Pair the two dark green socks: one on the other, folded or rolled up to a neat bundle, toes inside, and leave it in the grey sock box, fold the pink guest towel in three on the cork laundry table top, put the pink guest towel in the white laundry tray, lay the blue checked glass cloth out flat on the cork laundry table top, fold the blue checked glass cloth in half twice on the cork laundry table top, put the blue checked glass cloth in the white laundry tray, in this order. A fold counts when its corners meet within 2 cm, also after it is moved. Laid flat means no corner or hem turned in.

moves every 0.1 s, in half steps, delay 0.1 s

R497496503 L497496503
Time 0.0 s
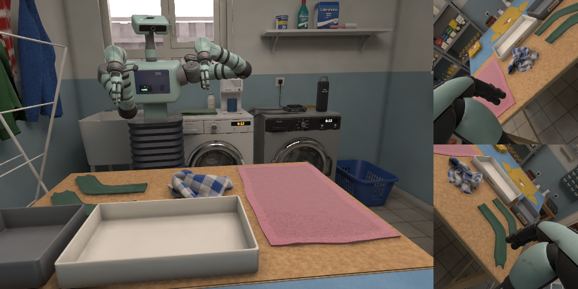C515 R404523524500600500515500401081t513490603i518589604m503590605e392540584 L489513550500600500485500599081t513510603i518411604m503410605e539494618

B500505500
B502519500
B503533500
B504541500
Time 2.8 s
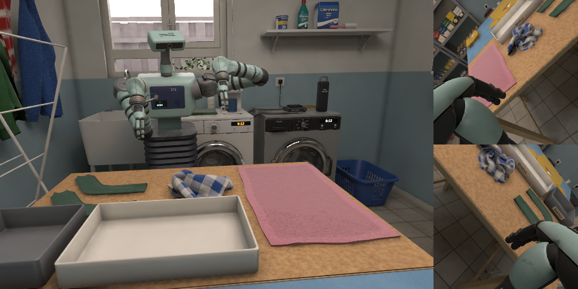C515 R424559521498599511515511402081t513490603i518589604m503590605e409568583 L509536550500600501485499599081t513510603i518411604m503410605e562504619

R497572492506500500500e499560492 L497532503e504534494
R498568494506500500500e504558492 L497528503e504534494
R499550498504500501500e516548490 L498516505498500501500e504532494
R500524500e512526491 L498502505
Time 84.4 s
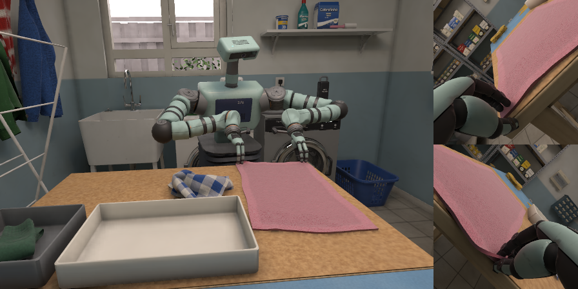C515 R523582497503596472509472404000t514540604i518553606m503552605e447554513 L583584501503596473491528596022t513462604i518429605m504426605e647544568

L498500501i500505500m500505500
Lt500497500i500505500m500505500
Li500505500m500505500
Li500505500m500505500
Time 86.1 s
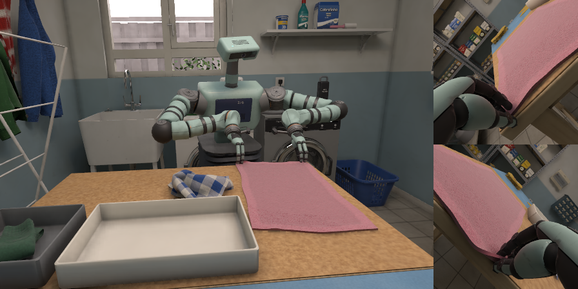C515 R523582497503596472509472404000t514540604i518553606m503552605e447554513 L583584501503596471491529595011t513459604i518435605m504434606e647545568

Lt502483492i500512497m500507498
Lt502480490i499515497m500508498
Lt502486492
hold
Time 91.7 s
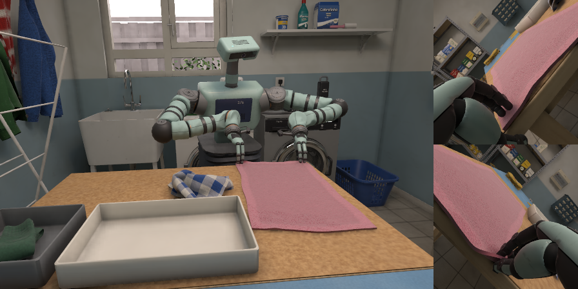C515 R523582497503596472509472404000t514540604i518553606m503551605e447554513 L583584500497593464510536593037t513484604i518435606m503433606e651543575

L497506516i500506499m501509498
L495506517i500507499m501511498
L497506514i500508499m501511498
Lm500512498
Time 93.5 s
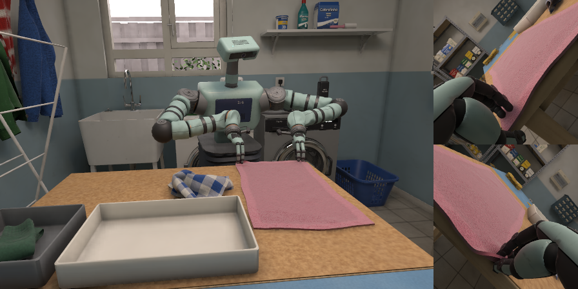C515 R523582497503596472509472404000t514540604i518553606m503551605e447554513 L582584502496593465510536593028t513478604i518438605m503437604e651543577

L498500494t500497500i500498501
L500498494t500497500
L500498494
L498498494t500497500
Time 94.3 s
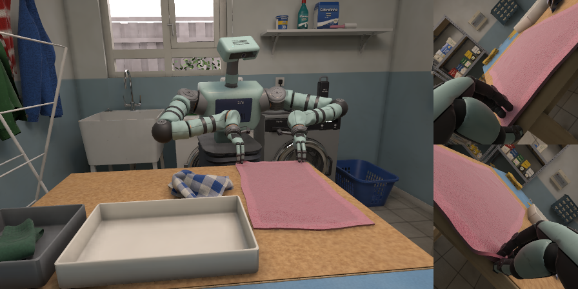C515 R523582497503596472509472404000t514540604i518553606m503551605e447554513 L582583500496594465510535593023t513472604i518437605m503437605e651543575

L499496498t500497500
L499496498
Lt499497500
hold
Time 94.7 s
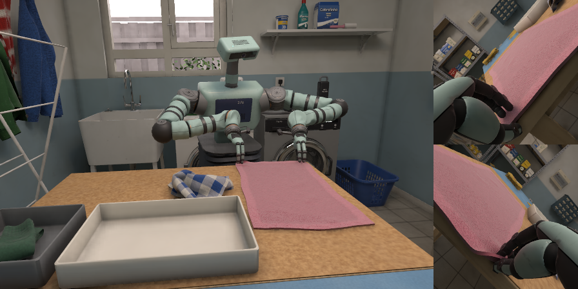C515 R523582497503596472509472404000t514540604i518553606m503551605e447554513 L582583499496594465510535593020t513469604i518437605m503436605e650543574

Lt500497500
Lt500497500
Lt500497500
Lt500497500
Lt500497500
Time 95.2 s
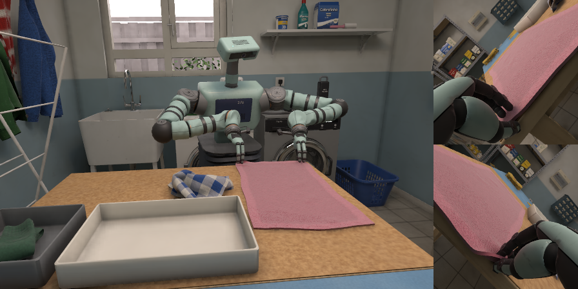C515 R523582497503596472509472404000t514540604i518553606m503551605e447554513 L582583499496594465510535593016t513465604i518437605m503436605e650543574

Lt500497500
Lt500496500
Lt500495500
Lt500496499i500503500m500502500
Lt501487495i500511498m500507499
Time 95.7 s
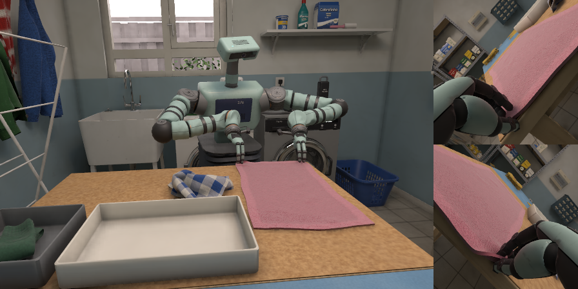C515 R523582497503596472509472404000t514540604i518553606m503551605e447554513 L582583499496594465510535593014t513463605i518437606m503436605e650543574

Lt501492497i500507499m500505499
Lt501493497i500506499m500504499
Lt501492497m500503499
Lt501490497i500505499
Lt501489496
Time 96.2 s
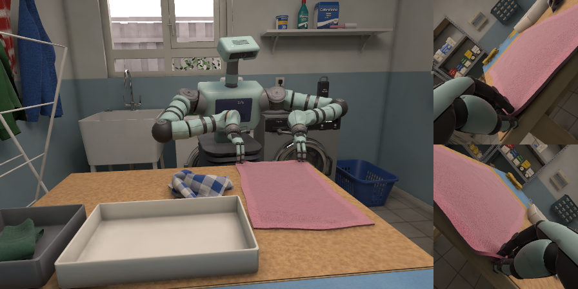C515 R523582497503596472509472404000t514540604i518553606m503551605e447554513 L582583499496594465510535593005t513460604i518443605m503441604e650543574

Lt501488496i499506499m500503500
Lt501487495i499507499
Lt501486494i499508498
Lt502487494m500503499
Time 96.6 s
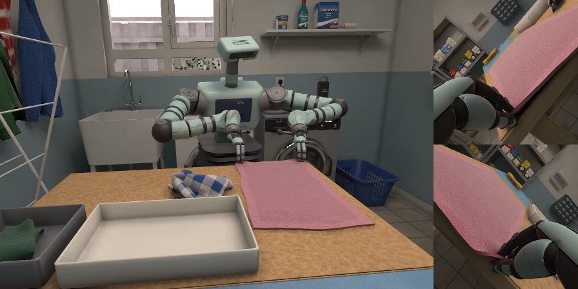C515 R523582497503596472509472404000t514540604i518553606m503551605e447554513 L582583499496594465510535593002t513457604i517443605m503443605e650543574

R498492501 L498494501t502486494i500509498m500504499
R499480498 L499482498t502484493i500510497
R499466492502500499500 L499468492504500499500t502486494
R498454484506500500500 L498454482508500499500i500509498
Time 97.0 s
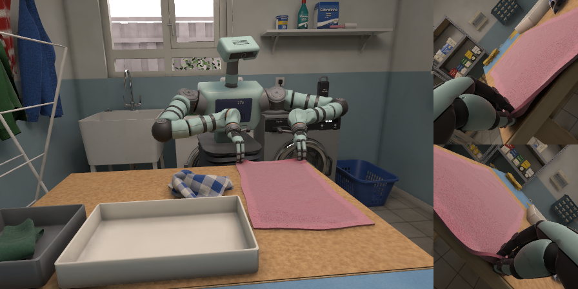C515 R523580497503596473509473404000t514540604i518553606m503551605e447553513 L582581498496594466510535593000t513456603i518443605m503445604e650542574

R499446473511500500500 L497442469515500499500t501493497i500506499m501500500
R498440460513500502500 L500436458518500498500
R498438448513500502500 L499434445518500498500
R499442439513500502500 L498438435516500498500
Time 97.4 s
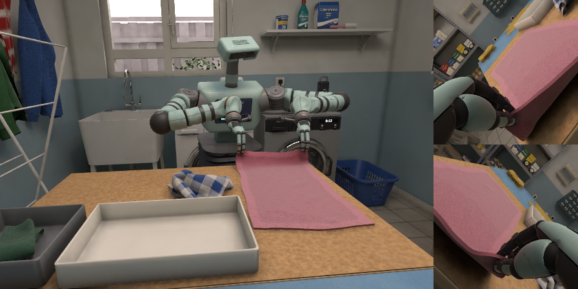C515 R523568489502598481509481402000t514540604i518553606m503550605e447544511 L582569491498597477510524597000t513456603i518444605m504445604e648534567

R500446430513500500500 L497442427515500499500
R501450425511500500500 L497448422513500500500t501491497
R499462422509500501500 L498462418512500498500t501489496i499508498m500501500
R500482417508500499500 L500482413512500498500t502487494i499509497m500502499
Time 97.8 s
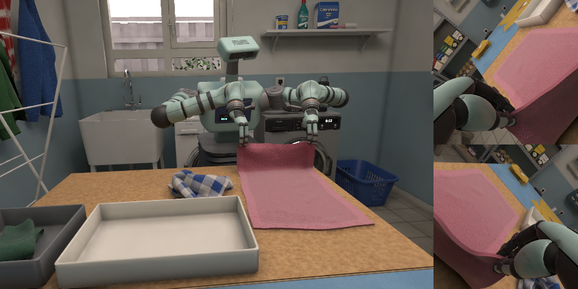C515 R523557473501600491509491401000t514540604i518553605m503550605e449538510 L582557474498599488511512599000t513456603i518444605m504445604e640528555

R499504415506500500500 L500506413510500498500t502485493i499511497m500503499
R500526417504500501500 L501526415508500497500t502483492i499512496m500504499
R499540422504500501500 L500538419506500498500t503481491i500514496
R498544430504500501500 L501544425504498499500m500504499
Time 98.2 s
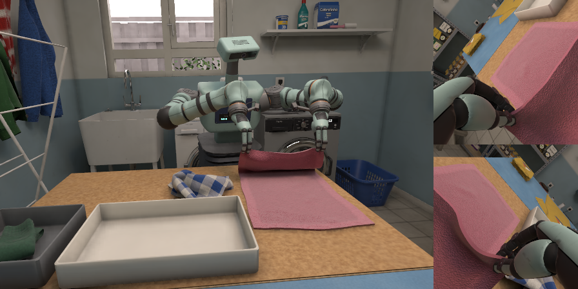C515 R523560454501600498509498400000t514540604i518553605m503550605e455539509 L582560454499600498511503599000t512456603i517444605m504446604e627529542

R498546441 L501548438504498499500
R499550456498500501500 L501550455
R499548468498500501500 L501548468
R500542477 L502544476
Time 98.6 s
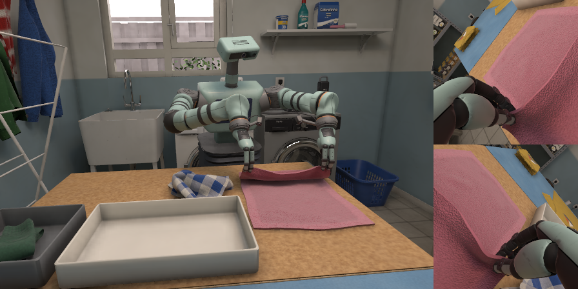C515 R523571442500600501510501400000t514540604i518553605m503550605e461543509 L582570442499600501511499599000t513455603i519444605m504446604e614534534

R502530487 L501532485
R499512496 Lt502484493i498512497m500503499
L499500503t501491496i498508498m500501500
Lt501494498i499506499m500499500
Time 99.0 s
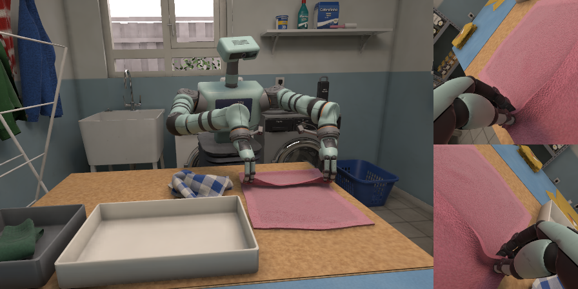C515 R523576439500600500510500400000t514540604i518553605m503550605e463545509 L582576438500600500511500599000t513455603i518444605m504446604e609537532

Li499506498m500499500
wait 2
L499496504
Lm500501500
hold
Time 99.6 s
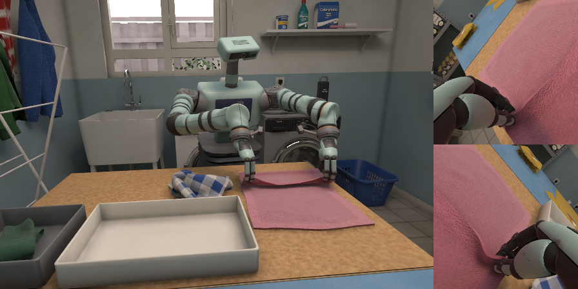C515 R523576439500600500509500400000t514540604i518553605m503550605e463545509 L582576438500600500511500599000t512455603i518444605m503445604e609537532

hold
R500498494 L502498493
R500500487 L500498483
R500500487 L499498479t502492497i499507498m500502499
R498498488 L500498483t502493497i499506498
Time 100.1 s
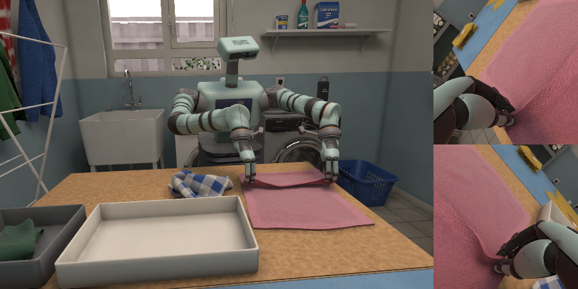C515 R523577437500600500509500400000t514540604i518553605m503550605e464545509 L582577435499600500511500599000t512455603i518444605m503445605e605536530

R498498494 L500498494t502491496i499508498
Lt502493498i500506499
R501496504
hold
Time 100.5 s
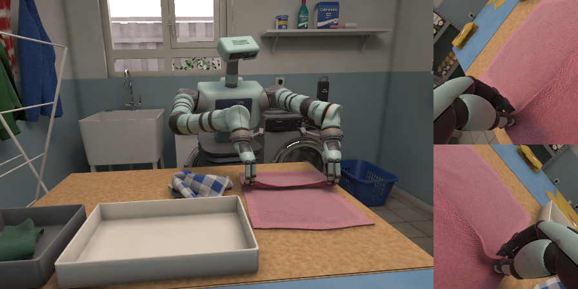C515 R523577435500600500509500400000t514540604i518553605m503550605e466544509 L582577433500600500511500599000t512456603i518444605m503445604e600535529

hold
Li499506498
L498496507
L499496509
L499496509
hold
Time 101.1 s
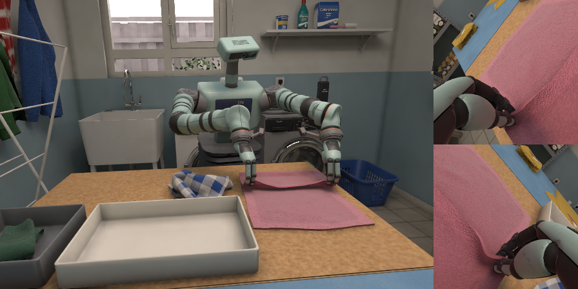C515 R523577435500600500509500400000t514540604i518553605m503550605e466544509 L582577433500600500511500599000t512456603i518444605m503445604e601536529

hold
Ri499485495m501495498 Lt502494498m501501500
Rt501509496i499492497m500500499 Lt501503501i500501500m500497501
Rt499487501i499506500m500511501 Lt501521503i500493500m500491501
Rt499471500i499516500m500517501 Lt501532502i500487500m500487501
Rt499469500i500518500m500517501 Lt501527500i500487500m500489500
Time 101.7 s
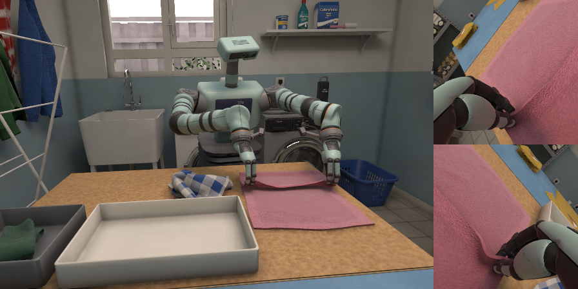C515 R523577435500600500509500400002t513538604i518553605m503553605e466544509 L582577433500600500511500599005t512460604i518443605m503442605e601536529

Rt500478499i500512500 Lt500520498i500492500
Rt500491499 Lm500497500
hold
hold
